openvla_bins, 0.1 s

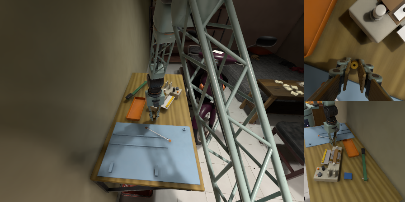R 18 125 937, 0 74 67, 98 -12 13, 19. Camera 760, 0 -74 -68

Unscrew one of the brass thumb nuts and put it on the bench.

128 129 128 128 128 129 0
